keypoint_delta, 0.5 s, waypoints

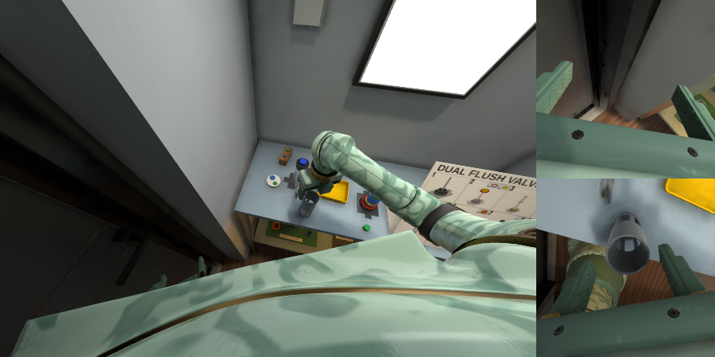R 143 510 272, -1 100 2, 96 0 28, 70. L -275 648 62, -36 61 70, 89 0 45, 110. Base. Camera 671, 0 84 54, 100 0 0

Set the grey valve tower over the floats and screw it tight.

R502540500501500495501501496 L500500500 B500500500
